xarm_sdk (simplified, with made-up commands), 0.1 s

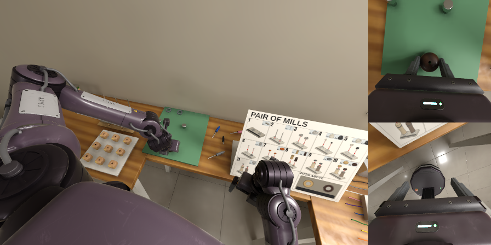R 371 -56 90, 0 0 -100, 0 -100 0, 110. L 421 322 31, 42 16 -89, 34 -94 0, 50. Base. Head 33 49. Camera 119 45 680, 54 36 -76, 55 -84 0
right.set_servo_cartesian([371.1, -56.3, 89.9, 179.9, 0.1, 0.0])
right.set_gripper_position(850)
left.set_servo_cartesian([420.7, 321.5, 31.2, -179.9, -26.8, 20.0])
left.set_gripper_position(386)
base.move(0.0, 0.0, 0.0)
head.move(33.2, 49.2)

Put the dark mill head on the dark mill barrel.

right.set_servo_cartesian([371.0, -56.4, 90.2, 179.9, 0.1, 0.0])
left.set_servo_cartesian([425.0, 321.1, 58.1, -180.0, -26.8, 20.1])
left.set_gripper_position(352)
base.move(0.1, -0.2, 0.0)
